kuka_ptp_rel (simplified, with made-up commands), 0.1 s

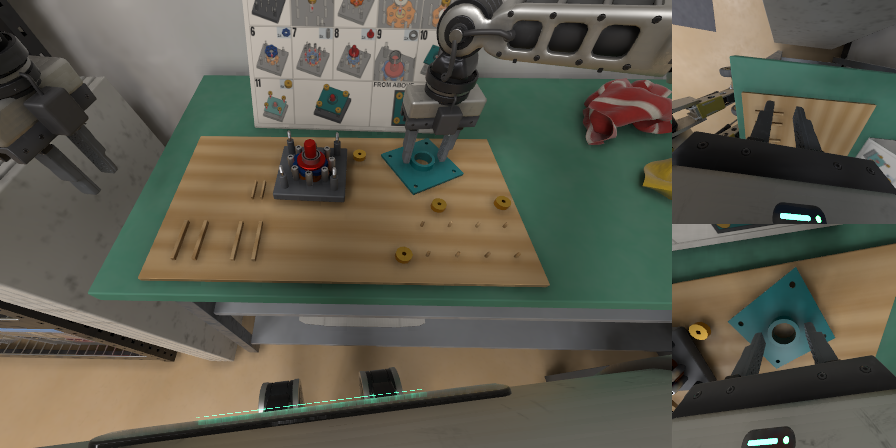R joints 93 43 -101 92 -88 81 -129, 484 -212 37, 0 0 -100, -5 -100 0, 56. L joints 104 64 -97 113 98 -93 125, 398 276 127, 0 0 -100, 97 -25 0, 28. Torso joints 379. Base. Head -6 56. Camera 111 -8 390, 56 -6 -83, -11 -99 0

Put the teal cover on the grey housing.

R: PTP_REL {A1 -0.13, A2 0.04, A3 -0.05, A4 -0.01, A5 -0.10, A6 -0.14, A7 -0.04}
L: GRIP(27.0)
